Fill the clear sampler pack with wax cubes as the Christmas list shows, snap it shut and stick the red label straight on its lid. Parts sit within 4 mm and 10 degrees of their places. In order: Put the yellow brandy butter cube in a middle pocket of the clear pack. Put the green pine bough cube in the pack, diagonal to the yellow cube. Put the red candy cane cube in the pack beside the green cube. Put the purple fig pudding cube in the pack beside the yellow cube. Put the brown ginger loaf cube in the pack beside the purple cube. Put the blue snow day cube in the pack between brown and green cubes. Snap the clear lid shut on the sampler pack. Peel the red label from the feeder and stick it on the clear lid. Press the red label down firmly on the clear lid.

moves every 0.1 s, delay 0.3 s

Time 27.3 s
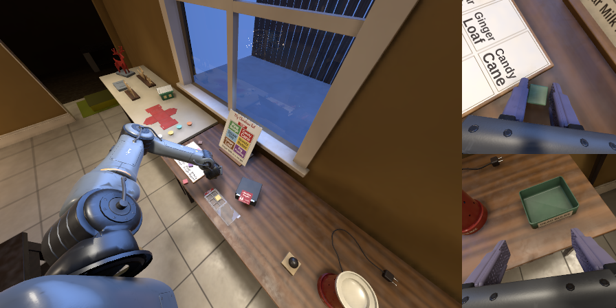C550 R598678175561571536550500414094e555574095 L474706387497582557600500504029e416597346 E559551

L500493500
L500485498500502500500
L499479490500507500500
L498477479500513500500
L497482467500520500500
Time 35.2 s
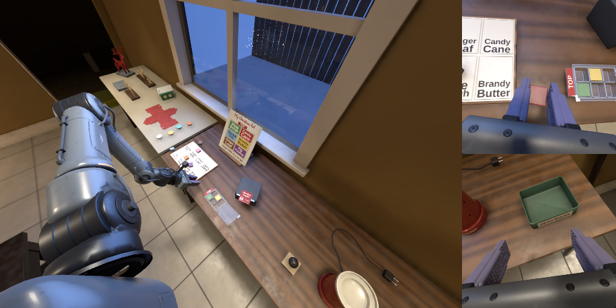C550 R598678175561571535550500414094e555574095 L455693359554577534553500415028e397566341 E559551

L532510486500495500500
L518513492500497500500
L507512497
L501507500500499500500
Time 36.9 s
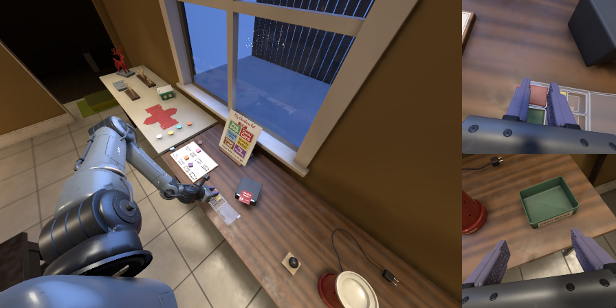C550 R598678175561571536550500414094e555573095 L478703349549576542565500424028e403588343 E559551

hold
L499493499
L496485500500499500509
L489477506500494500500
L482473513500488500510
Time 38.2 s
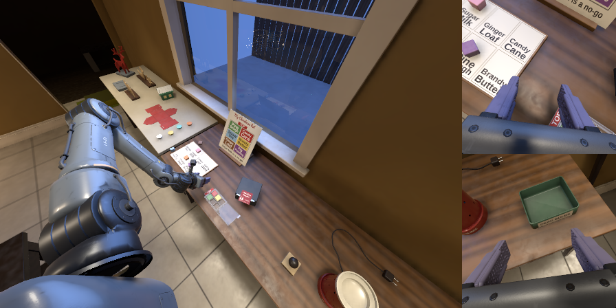C550 R598678175561571536550500414094e555573095 L459690366524576560593499463060e399572342 E559551

L471505529500476500500
L476506524500479500500
L483505516499486500500
L490504509499491500500
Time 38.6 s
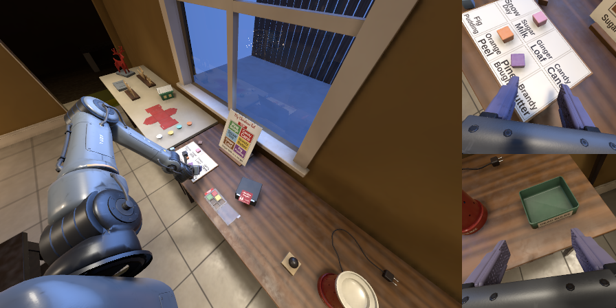C550 R598678175561571536550500414094e555573095 L444691382498576564600500504060e399571343 E559551

L495502504
hold
hold
hold
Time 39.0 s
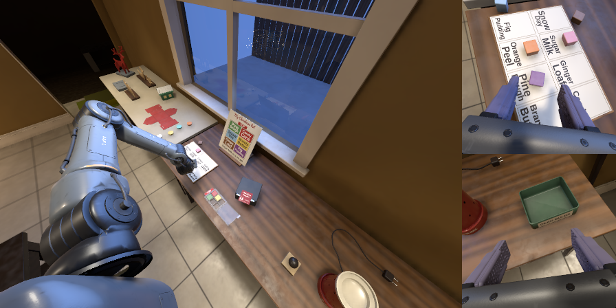C550 R598678175561571536550500414094e555573095 L436693390483577562596500527060e401575344 E559551

L499505503500501500496
L498510508500502500490
L497515513500503500500
L496519517500504500500
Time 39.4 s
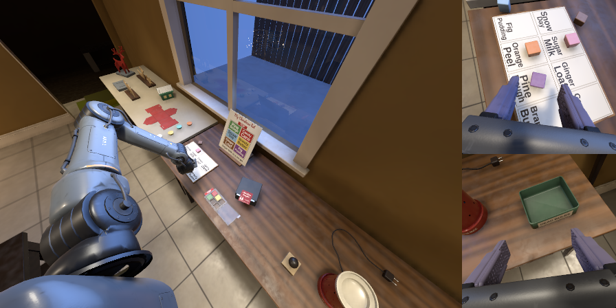C550 R598678175561571536550500414094e555574095 L436693390483577562596500527060e401575344 E559551

L496516514
L498511509
L499505504
L500502501
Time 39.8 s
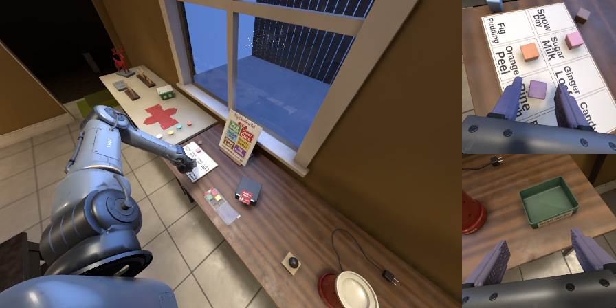C550 R598678175561571536550500414094e555573095 L434700397485577562597500523050e402579344 E559551

hold
L500500500500500500475
hold
hold
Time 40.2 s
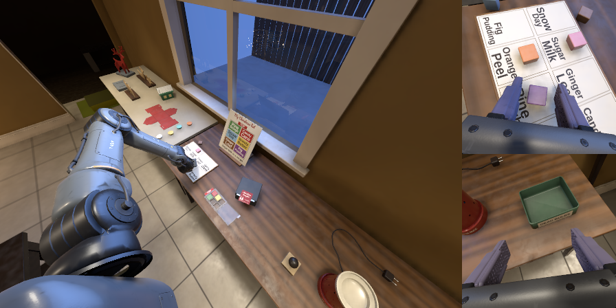C550 R598678175561571536550500414094e555573095 L434702398486577562597500523050e403581344 E559551

hold
hold
hold
hold
hold
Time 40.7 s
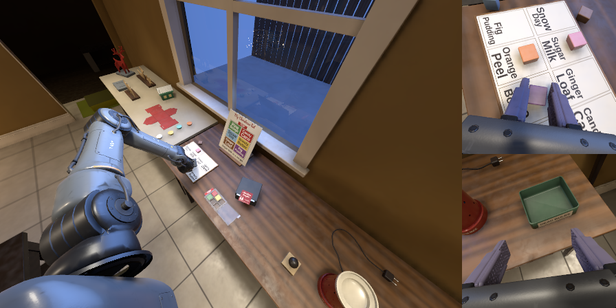C550 R598678175561571536550500414094e555573095 L434702398486577562597500523028e403581344 E559551

L500493500
L502486498500501500500
L508480491500505500500
L517477482500510500500
L527481471500515500500
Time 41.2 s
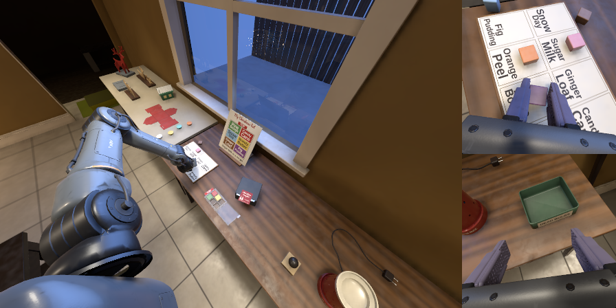C550 R598678175561571536550500414094e555574095 L434700398486577562597500523028e403580344 E559551

L535486462500520500500
L540491456500523500500
L541495455500524500500
L541497454500523500500
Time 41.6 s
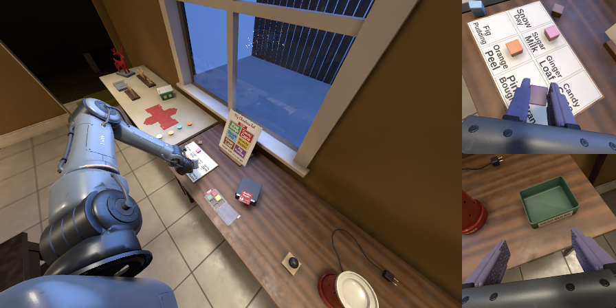C550 R598678175561571536550500414094e555574095 L443692388497577564600500504028e400572343 E559551

L542499453500523499500
L542500453500524499500
L541501453500524500500
L540504454501523500500
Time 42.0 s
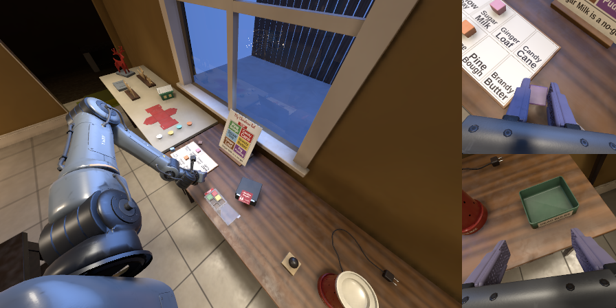C550 R598678175561571536550500414094e555574095 L461689368520577561595500469028e399572343 E559551

L538507456501522500500
L531511463500519500500e510525501
L523514472500515500500e511522501
L515514485500509499500
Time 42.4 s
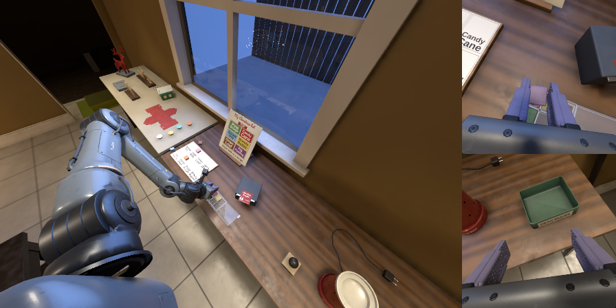C550 R598678175561571536550500414094e555574095 L479690347540577550579500438028e401581343 E559551

L505513493500504500500
L501507498
L500503500
hold
